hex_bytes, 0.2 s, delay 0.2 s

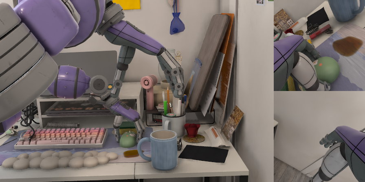R 9 151 608, 0 100 0, 100 0 -2, 96, tips 15 -12 123, 21 106 124, 4 106 125, -13 107 122. L -49 447 1088, 0 100 -5, -98 1 21, 52, tips 15 -10 124, 21 -77 125, 4 -76 125, -13 -73 121. Camera 464, -1 24 97, 100 5 0

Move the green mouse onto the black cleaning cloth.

80080080080080080000080080080080080080080080080080080080080E7FD70B800800800A1780080080080780F7FF80080080080880C800
